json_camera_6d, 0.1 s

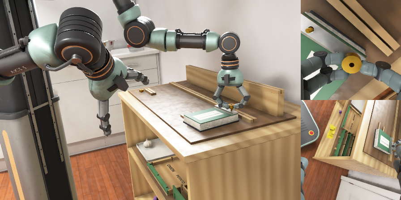R -60 8 638, 22 46 86, 51 -81 30, 126, tips 0 -75 146, 12 74 147, -12 74 147. L 288 31 985, 10 96 28, 83 7 -55, 14, tips 0 19 129, 12 -15 131, -12 -10 129. Base. Camera 390, -10 -96 -28
{"right": {"position": [-0.060, 0.008, 0.638], "rotation": [-0.829, -0.375, 0.414, 0.512, -0.806, 0.295], "gripper": 0.126, "thumb": [0.000, -0.075, 0.146], "index": [0.012, 0.074, 0.147], "middle": [-0.012, 0.074, 0.147]}, "left": {"position": [0.288, 0.031, 0.985], "rotation": [0.544, -0.287, 0.788, 0.833, 0.073, -0.548], "gripper": 0.014, "thumb": [0.000, 0.019, 0.129], "index": [0.012, -0.015, 0.131], "middle": [-0.012, -0.010, 0.129]}, "base": [0.000, 0.000, 0.000]}

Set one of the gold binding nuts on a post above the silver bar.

{"right": {"position": [-0.060, 0.008, 0.638], "rotation": [-0.829, -0.376, 0.413, 0.512, -0.807, 0.295], "gripper": 0.126, "thumb": [0.000, -0.075, 0.146], "index": [0.012, 0.074, 0.147], "middle": [-0.012, 0.074, 0.147]}, "left": {"position": [0.289, 0.035, 0.986], "rotation": [0.544, -0.288, 0.788, 0.833, 0.073, -0.549], "gripper": 0.000, "thumb": [0.000, 0.013, 0.126], "index": [0.012, -0.008, 0.127], "middle": [-0.012, -0.008, 0.128]}, "base": [0.000, 0.000, 0.000]}
